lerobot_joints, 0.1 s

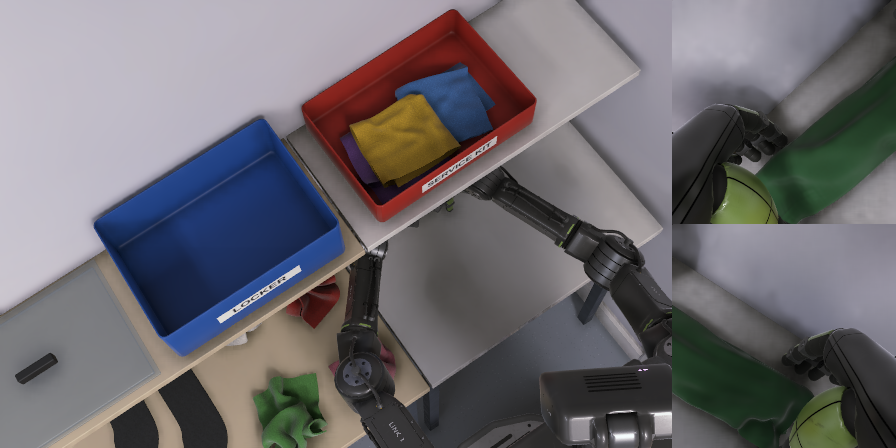R joints 48 18 -38 60 29 -56 25, 670 -171 23, 3 12 -99, 100 1 3, 92, tips 15 -7 124, 21 100 126, 4 100 125, -12 101 121, -28 100 105. L joints 70 3 -87 40 53 -44 41, 677 15 20, 0 -3 -100, -99 17 0, 79, tips 15 0 125, 21 -94 125, 4 -94 125, -13 -94 122, -27 -93 108. Torso joints 418. Base. Camera -12 321 1932, 36 -13 -92, -55 -83 -10
{"right_j1.pos": 48.2, "right_j2.pos": 17.9, "right_j3.pos": -38.3, "right_j4.pos": 60.4, "right_j5.pos": 29.5, "right_j6.pos": -56.2, "right_j7.pos": 25.4, "right_grip.pos": 96, "right_thumb_x.pos": 15.0, "right_thumb_y.pos": -7.0, "right_thumb_z.pos": 124.3, "right_index_x.pos": 21.4, "right_index_y.pos": 99.7, "right_index_z.pos": 125.6, "right_middle_x.pos": 3.8, "right_middle_y.pos": 100.1, "right_middle_z.pos": 125.1, "right_ring_x.pos": -12.4, "right_ring_y.pos": 100.6, "right_ring_z.pos": 121.2, "right_little_x.pos": -28.0, "right_little_y.pos": 99.9, "right_little_z.pos": 104.8, "left_j1.pos": 70.4, "left_j2.pos": 2.9, "left_j3.pos": -87.0, "left_j4.pos": 40.1, "left_j5.pos": 53.0, "left_j6.pos": -44.1, "left_j7.pos": 41.0, "left_grip.pos": 82, "left_thumb_x.pos": 15.2, "left_thumb_y.pos": 0.1, "left_thumb_z.pos": 124.7, "left_index_x.pos": 21.1, "left_index_y.pos": -93.6, "left_index_z.pos": 125.2, "left_middle_x.pos": 3.9, "left_middle_y.pos": -93.9, "left_middle_z.pos": 125.5, "left_ring_x.pos": -12.7, "left_ring_y.pos": -94.1, "left_ring_z.pos": 121.8, "left_little_x.pos": -27.5, "left_little_y.pos": -93.2, "left_little_z.pos": 107.7, "t1.pos": 417.7, "forward.pos": 0.0, "left.pos": 0.0, "turn_left.pos": 0.0}

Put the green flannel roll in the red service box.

{"right_j1.pos": 48.2, "right_j2.pos": 17.8, "right_j3.pos": -38.3, "right_j4.pos": 60.1, "right_j5.pos": 29.5, "right_j6.pos": -55.9, "right_j7.pos": 25.3, "right_grip.pos": 95, "right_thumb_x.pos": 15.1, "right_thumb_y.pos": -6.9, "right_thumb_z.pos": 124.3, "right_index_x.pos": 21.4, "right_index_y.pos": 99.9, "right_index_z.pos": 125.5, "right_middle_x.pos": 3.8, "right_middle_y.pos": 100.1, "right_middle_z.pos": 125.1, "right_ring_x.pos": -12.4, "right_ring_y.pos": 100.8, "right_ring_z.pos": 121.2, "right_little_x.pos": -27.9, "right_little_y.pos": 99.9, "right_little_z.pos": 104.9, "left_j1.pos": 70.3, "left_j2.pos": 2.8, "left_j3.pos": -87.0, "left_j4.pos": 39.9, "left_j5.pos": 52.9, "left_j6.pos": -44.0, "left_j7.pos": 41.1, "left_grip.pos": 82, "left_thumb_x.pos": 15.2, "left_thumb_y.pos": 0.0, "left_thumb_z.pos": 124.8, "left_index_x.pos": 21.0, "left_index_y.pos": -93.4, "left_index_z.pos": 125.8, "left_middle_x.pos": 4.0, "left_middle_y.pos": -93.5, "left_middle_z.pos": 125.5, "left_ring_x.pos": -12.8, "left_ring_y.pos": -94.3, "left_ring_z.pos": 121.7, "left_little_x.pos": -28.1, "left_little_y.pos": -95.0, "left_little_z.pos": 106.9, "t1.pos": 417.7, "forward.pos": 0.1, "left.pos": 0.0, "turn_left.pos": 0.0}
